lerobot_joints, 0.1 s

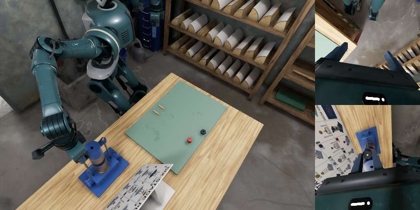R joints 25 127 -61 64 -47 82 66, 140 -742 267, 0 0 -100, -85 53 0, 27. L joints 110 36 -78 130 -62 97 -82, 271 98 273, 0 0 -100, 0 100 0, 110. Torso joints 388. Base. Camera 443 -971 937, -8 60 -79, 99 16 2
{"right_j1.pos": 25.1, "right_j2.pos": 127.2, "right_j3.pos": -60.8, "right_j4.pos": 64.1, "right_j5.pos": -46.6, "right_j6.pos": 82.0, "right_j7.pos": 65.9, "right_grip.pos": 24, "left_j1.pos": 110.1, "left_j2.pos": 35.7, "left_j3.pos": -78.1, "left_j4.pos": 130.4, "left_j5.pos": -62.1, "left_j6.pos": 96.6, "left_j7.pos": -81.9, "left_grip.pos": 100, "t1.pos": 387.5, "forward.pos": 0.0, "left.pos": 0.0, "turn_left.pos": 0.0}

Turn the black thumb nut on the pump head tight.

{"right_j1.pos": 21.0, "right_j2.pos": 128.3, "right_j3.pos": -61.9, "right_j4.pos": 64.0, "right_j5.pos": -42.2, "right_j6.pos": 80.0, "right_j7.pos": 94.1, "right_grip.pos": 15, "left_j1.pos": 110.0, "left_j2.pos": 35.7, "left_j3.pos": -78.2, "left_j4.pos": 130.4, "left_j5.pos": -62.2, "left_j6.pos": 96.6, "left_j7.pos": -81.9, "left_grip.pos": 100, "t1.pos": 388.2, "forward.pos": 0.1, "left.pos": 0.1, "turn_left.pos": 0.0}
